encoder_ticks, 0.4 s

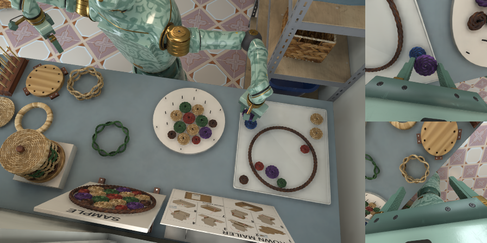R joints 147 51 -85 118 -102 136 -137, 397 -210 281, 1 0 -100, -33 -95 0, 110. L joints 116 126 -84 106 134 -128 10, 231 636 83, 0 1 -100, -27 -96 -1, 55. Torso joints 152. Base. Camera 798 621 1140, -35 -20 -92, -46 89 -1
3723,2625,1078,3396,890,3595,488,110,3366,3478,1088,3257,3577,590,2165,55,152,0,0,2048

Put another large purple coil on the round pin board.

3716,2627,1077,3399,889,3589,492,110,3377,3386,1058,3392,3593,614,2200,49,155,0,0,2048
